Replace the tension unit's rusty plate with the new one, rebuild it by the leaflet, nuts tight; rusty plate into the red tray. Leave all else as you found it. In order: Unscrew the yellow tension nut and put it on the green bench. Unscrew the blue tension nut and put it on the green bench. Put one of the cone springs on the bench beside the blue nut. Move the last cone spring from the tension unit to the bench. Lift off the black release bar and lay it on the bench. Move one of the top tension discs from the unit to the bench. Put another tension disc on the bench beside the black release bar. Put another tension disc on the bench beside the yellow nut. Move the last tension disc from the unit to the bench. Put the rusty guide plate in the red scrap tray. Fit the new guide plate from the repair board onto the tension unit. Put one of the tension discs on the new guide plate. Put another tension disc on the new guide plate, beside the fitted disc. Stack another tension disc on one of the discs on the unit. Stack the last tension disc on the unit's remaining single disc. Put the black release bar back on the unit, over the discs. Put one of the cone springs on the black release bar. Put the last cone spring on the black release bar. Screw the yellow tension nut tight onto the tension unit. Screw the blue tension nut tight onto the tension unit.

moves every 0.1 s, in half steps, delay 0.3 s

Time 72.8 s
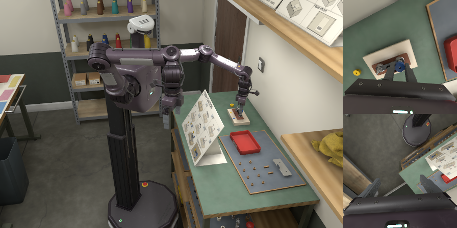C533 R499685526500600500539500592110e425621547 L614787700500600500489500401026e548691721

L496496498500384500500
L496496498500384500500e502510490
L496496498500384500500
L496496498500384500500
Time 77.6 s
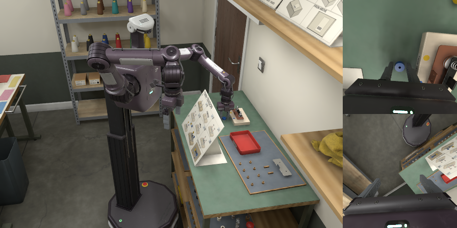C533 R498685526500600500539500592110e425620547 L588805706500600500599500512036e535696739

L500460500500498500492
L504428502500490500500
L508406506500480500500
L531406518500472500500
L555422529500466500500
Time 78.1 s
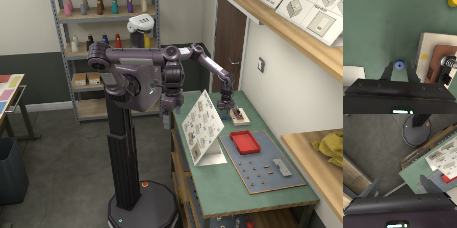C533 R499685526500600500539500592110e425620547 L589800706500600500599500514036e533693741

L575454538500468500500e541490462
L585484542501472502500
L571502536500478500500
L545512524502484499500
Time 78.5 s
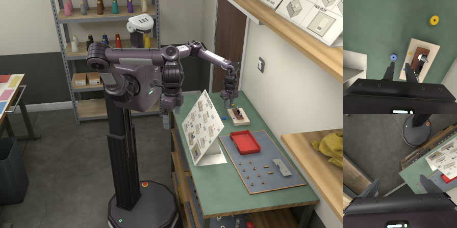C533 R498685526500600500539500592110e425620547 L596782710501600500595500532028e533690742

L519508513502492499500
hold
hold
L496498498
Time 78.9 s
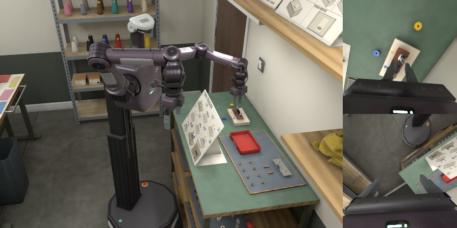C533 R499686526500600500539500592110e425620546 L611782717500600500588500548028e542690731

hold
hold
L499500498
L499500498
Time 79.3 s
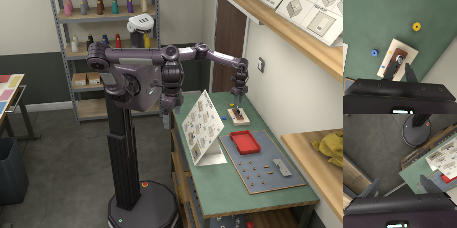C533 R498685526500600500539500592110e425620546 L612782718500600500587500549028e542691730

hold
hold
hold
hold
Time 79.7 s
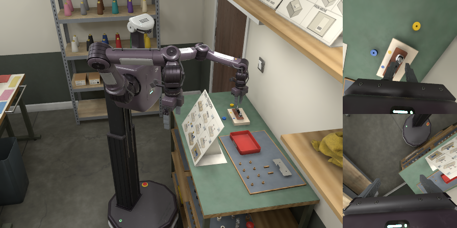C533 R499685526500600500539500592110e425620546 L612783718500600500587500549028e543691730

L496504498
L496514498
L497536500
L497552500
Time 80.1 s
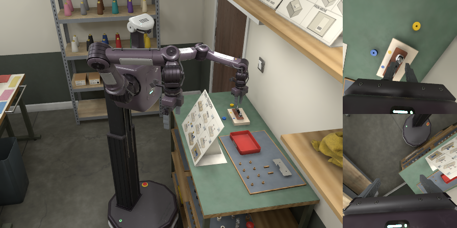C533 R499685526500600500539500592110e425620546 L612783718500600500587500549028e543691730

L497540500
L497518500
hold
hold
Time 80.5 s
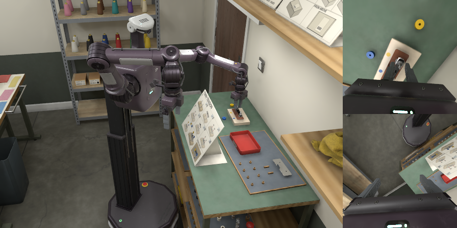C533 R499685526500600500539500592110e425620546 L612792718500600500587500549028e544694728

hold
L499498498500500500479
L499498498
hold
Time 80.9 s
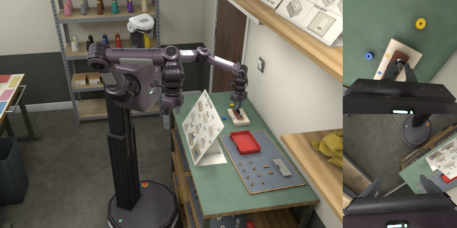C533 R498685526500600500539500592110e425620546 L612793718500600500587500549028e544696727

hold
hold
hold
hold
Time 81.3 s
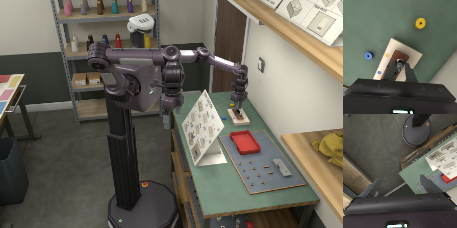C533 R499685526500600500539500592110e425620546 L612793718500600500587500549026e544696727

hold
hold
hold
L494496500
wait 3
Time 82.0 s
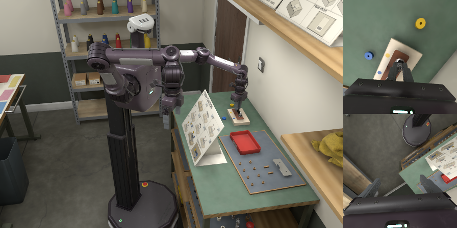C533 R499685526500600500539500592110e425620546 L612793718500600500587500549015e544696727

L497488500
L497482500
L496478501
L494476500
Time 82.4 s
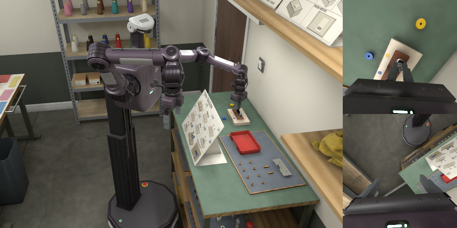C533 R499685526500600500539500592110e425620546 L612792718500600500587500549015e544695727

L496458498
L492442499
L470450497500508500500
L444470493500516500500
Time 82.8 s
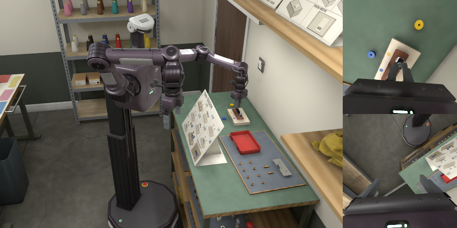C533 R499685526500600500539500592110e425620546 L612786718500600500587500549015e543693729

L420490490500522500500
L407508491500528500500
L418540492498530501500
L438570493498530501500
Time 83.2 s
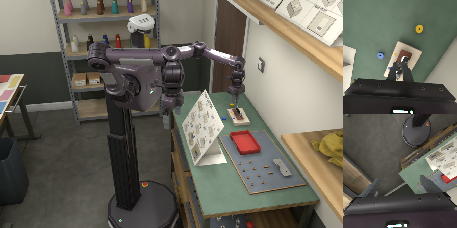C533 R499685526500600500539500592110e425620546 L601779717500600500592499539015e534689741

L463590495500528500500
L483592496500522500500e517520483
L492574497500512500500e521516479
L497548500
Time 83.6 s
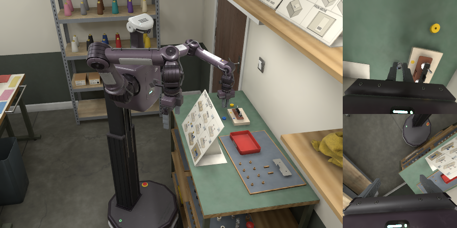C533 R498685526500600500539500592110e425620546 L588793715500600500598500518015e529691746

L496528501
L494512500499500498513
hold
hold
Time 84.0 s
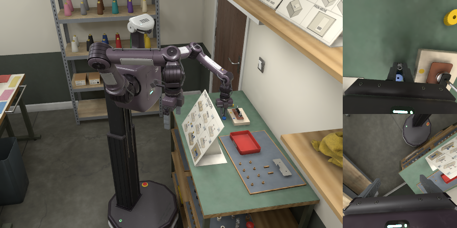C533 R499685526500600500539500592110e425620547 L587806715500600500599500512015e532694743

hold
hold
hold
hold
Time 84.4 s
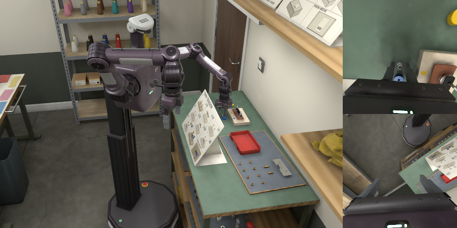C533 R498685526500600500539500592110e425620547 L587806715500600500599500512028e532694743

L497478500
L499454498
L502430499500492500500
L508414493500484500500
L521412484501478502500
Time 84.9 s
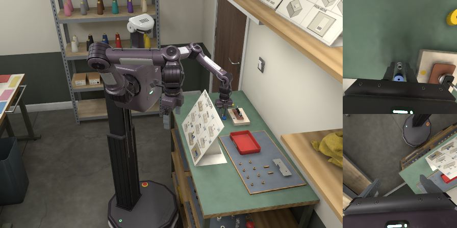C533 R499685526500600500539500592110e425620547 L587805715500600500599500512028e531694743

L537422476501474502500
L559448464500474500500
L574476457500476500500
L578492453501478502500e564504418
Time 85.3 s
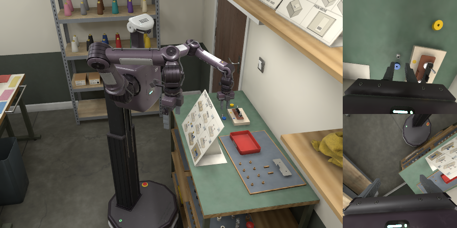C533 R498685526500600500539500592110e425620547 L589788714500600500597500523028e529689746

L572498455500480500500e562496413
L555504465502484499500e548500424
L533508479502488499500e531508444
L513506491
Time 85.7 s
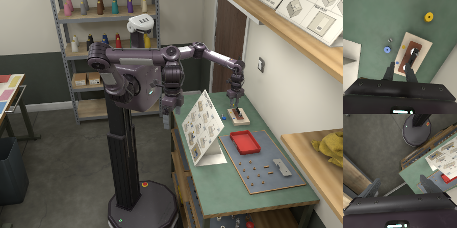C533 R499685526500600500539500592110e425620547 L605781705499600500591501541028e541690733

hold
hold
hold
L497506500
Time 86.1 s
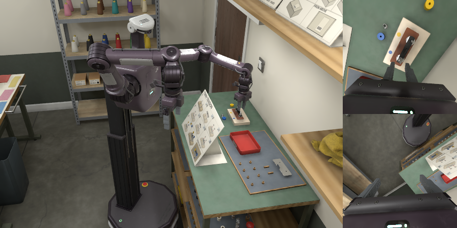C533 R498686526500600500539500592110e425620547 L614782700500600500587500549028e547690722

L497516500
L496536498
L497552500
L496540501
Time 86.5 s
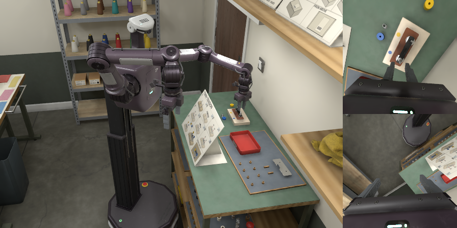C533 R498685526500600500539500592110e425620547 L614784700500600500587500549028e547691721

L497518500
hold
hold
L496496498500498500479
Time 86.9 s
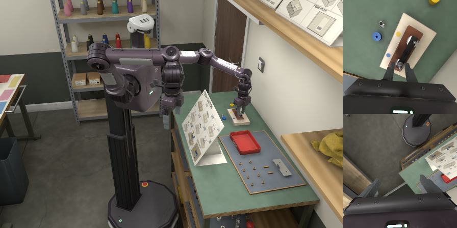C533 R499685526500600500539500592110e425620547 L614792700500600500587500549028e548695719

hold
L497498500
hold
hold
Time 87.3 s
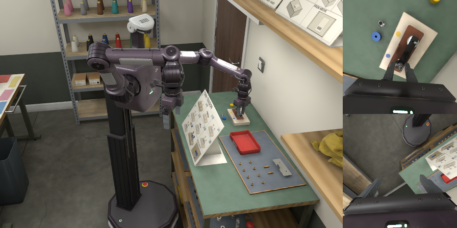C533 R498685526500600500539500592110e425620547 L614793700500600500587500550028e548695719

hold
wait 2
L497490500
L497482500
L497478500
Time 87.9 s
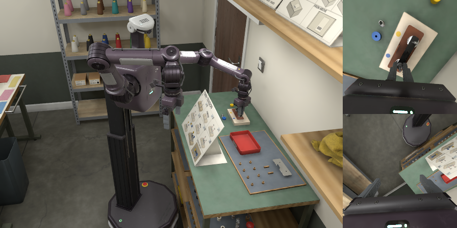C533 R499685526500600500539500592110e425620547 L614793700500600500587500550015e548695719

L494476500
L496458498
L493442498500502500500
L470448497500510500500
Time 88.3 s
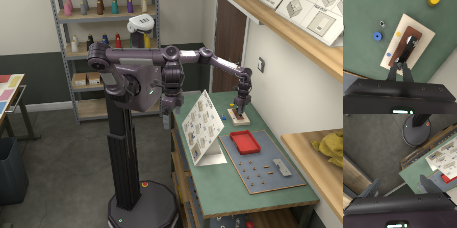C533 R499685526500600500539500592110e425620547 L614790700500600500587500550015e548694720

L444468493500518500500e479472545
L420490490500522500500e468474555
L409510487500526500500
L417542487498530501500
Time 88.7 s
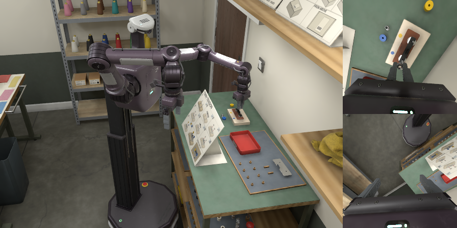C533 R499685526500600500539500592110e425620547 L608779699500600500590500543015e544688728

L438570490498532501500
L463590495500528500500
L483592496500522500500
L494574500500512500500
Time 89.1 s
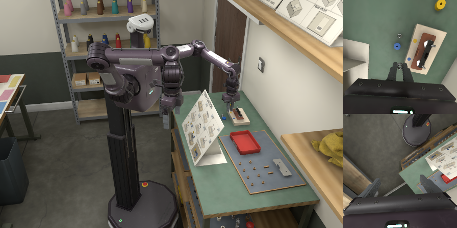C533 R498685526500600500539500592110e425620547 L591788697500600500598500522015e538688737

L496550501
L496526501
L496512501499500498513
hold
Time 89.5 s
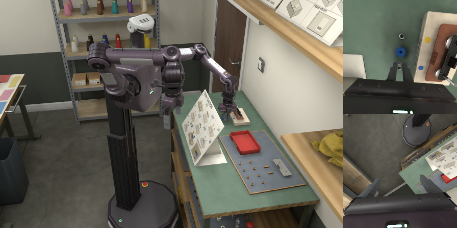C533 R499686526500600500539500592110e425620547 L590804696499600500599501512015e539693734

hold
hold
hold
hold
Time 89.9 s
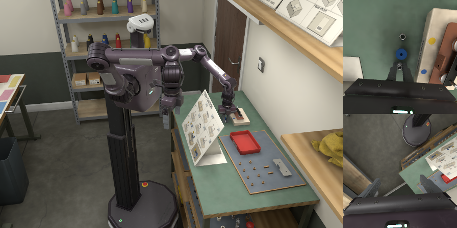C533 R498685526500600500539500592110e425620547 L589806696500600500599500512016e539695734

hold
hold
L497476500
L499452498500500500490
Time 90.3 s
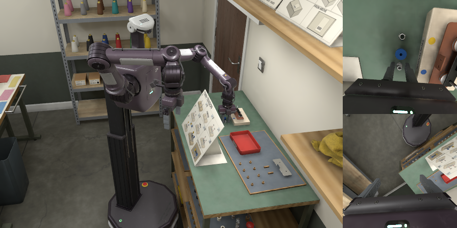C533 R499685526500600500539500592110e425620547 L589807696500600500599500512028e539695734

L504424502
L511406506
L530406516
L552422529
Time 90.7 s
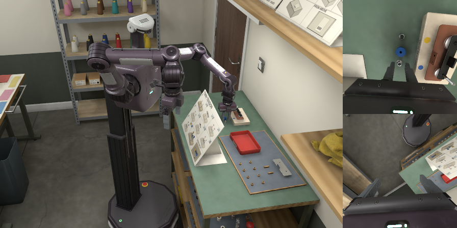C533 R499685526500600500539500592110e425620547 L589800696500600500599500512028e539693735

L575454540
L585484545
L570504537
L547512526502500499500
